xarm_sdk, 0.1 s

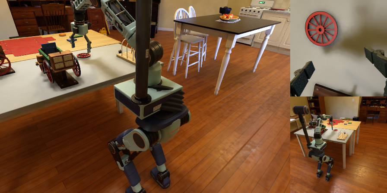R 690 71 909, 17 3 -99, -86 -49 -16, 121. Base. Camera -563 545 1320, 63 -56 -54, -65 -76 3
arm.set_servo_cartesian([689.6, 71.3, 909.5, -170.9, -3.4, -61.0])
arm.set_gripper_position(745)
base.move(0.0, 0.0, 0.0)

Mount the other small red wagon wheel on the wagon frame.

arm.set_servo_cartesian([726.1, 53.7, 900.6, -172.8, -14.6, -54.7])
arm.set_gripper_position(742)
base.move(0.0, 0.1, 0.0)
